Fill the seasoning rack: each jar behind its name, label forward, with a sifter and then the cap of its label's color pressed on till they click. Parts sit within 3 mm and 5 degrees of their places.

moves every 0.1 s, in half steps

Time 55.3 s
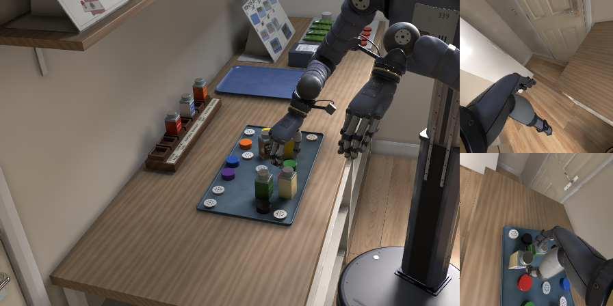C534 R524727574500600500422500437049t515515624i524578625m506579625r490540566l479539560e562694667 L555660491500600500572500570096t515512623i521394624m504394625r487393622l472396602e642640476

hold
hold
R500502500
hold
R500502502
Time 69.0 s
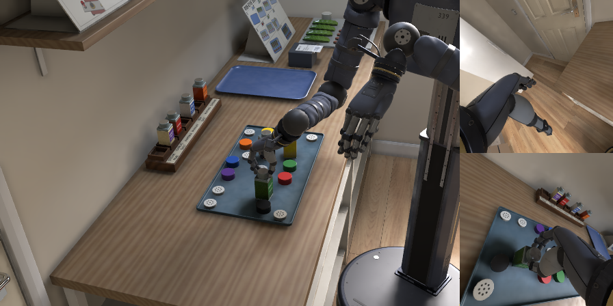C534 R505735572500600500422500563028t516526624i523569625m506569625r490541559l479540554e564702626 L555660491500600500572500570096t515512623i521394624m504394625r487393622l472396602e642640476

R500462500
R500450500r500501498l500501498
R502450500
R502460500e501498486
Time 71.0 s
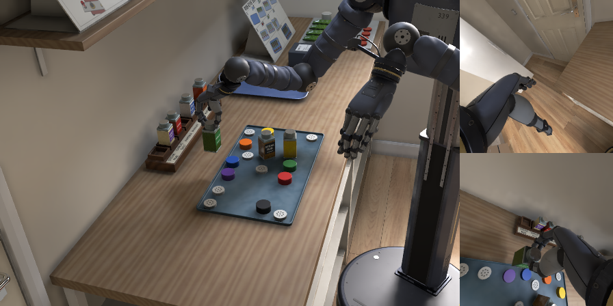C534 R467709604500600499420500559028t515526624i523569625m506570625r490543556l478542551e543692639 L555660491500600500572500570096t515512623i521394624m504394625r487393622l472396602e642640476

R438466583
R441468584500498502500
R445468586500496502500e474468548
R448468589
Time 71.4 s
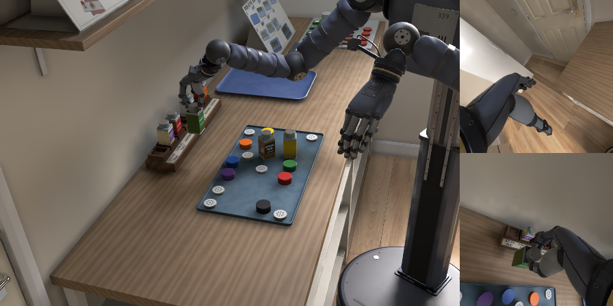C534 R452701625500600500418500557028t515526624i523569625m506570625r490543556l478542551e537685648 L555660491500600500572500570096t515512623i521394624m504394625r487393622l472396602e642640476

R452468592500498500500
R457472594500498500500
R459480595500498502500
R464490598500498502500
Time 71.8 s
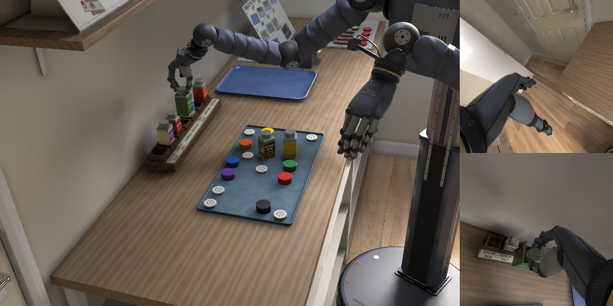C534 R442697646500600499417501556028t515526624i523569625m506570625r490543556l478542551e533679657 L555660491500600500572500570096t515512623i521394624m504394625r487393622l472396602e642640476

R468500602
R470510601502498502500
R474520601502496502500
R479532594
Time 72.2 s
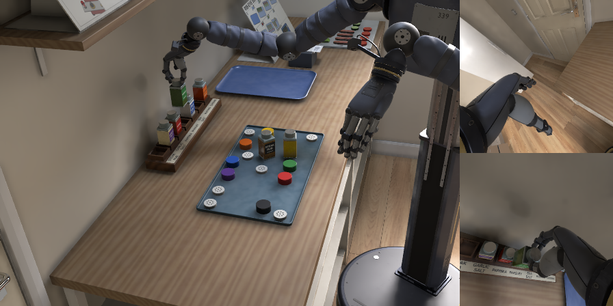C534 R436700668500600500416500554028t515526624i523569625m506570625r490543556l478542551e533674665 L555660491500600500572500570096t515512623i521394624m504394625r487393622l472396602e642640476

R487554570
R494574542500498500500
R497574519
R499562506
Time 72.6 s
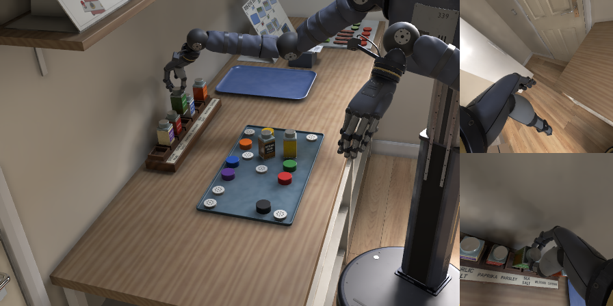C534 R434715677501600500415501553028t515526624i523569625m506570625r490543556l478542551e535675667 L555660491500600500572500570096t515512623i521394624m504394625r487393622l472396602e642640476

R500544502
R502528502
R502512500
hold
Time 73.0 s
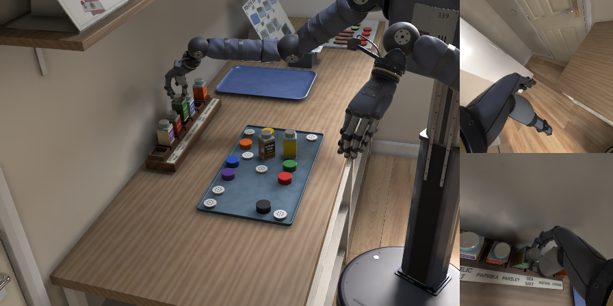C534 R434720677501600500415500553028t515526624i523569625m506570625r490543556l478542551e536677666 L555660491500600500572500570096t515512623i521394624m504394625r487393622l472396602e642640476

hold
hold
R500508500500502500500
R500518500
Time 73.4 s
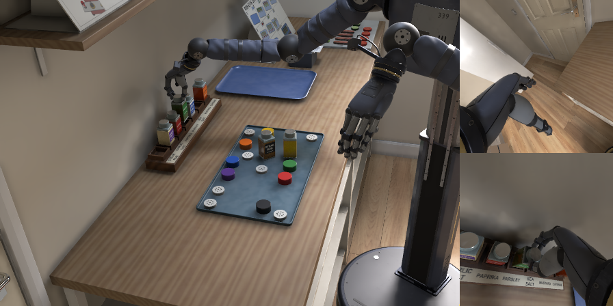C534 R434721677500600500416500554028t515526624i523569625m506570625r490543556l478542551e536677666 L555660491500600500572500570096t515512623i521394624m504394625r487393622l472396602e642640476

R500524498
R500524500
R500520500
R502516500
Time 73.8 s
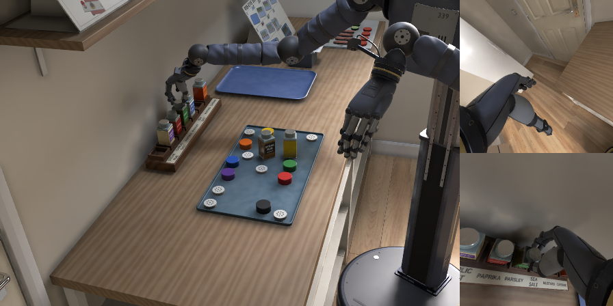C534 R434727677501600500416501554028t515526624i523569625m506570625r490543556l478542551e535677664 L555660491500600500572500570096t515512623i521394624m504394625r487393622l472396602e642640476

R500514500
R500512500
hold
R502504500
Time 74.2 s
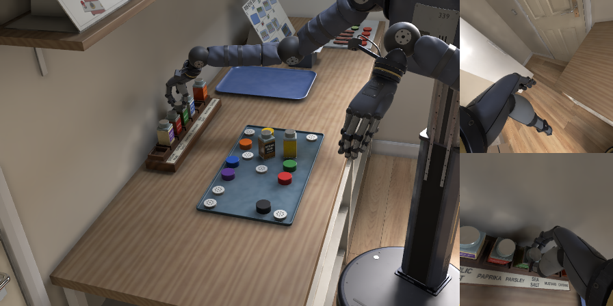C534 R434728677500600500416500554028t515526624i523569625m506569625r490543556l478542551e535678664 L556660491500600500572500570096t515512623i521394624m504394625r487393622l472396602e642640476

hold
hold
R500502500t501507499i500496500m500496499
R500500500t500501500i500500501m500500501
R500498500t500499500i500502500m500502500
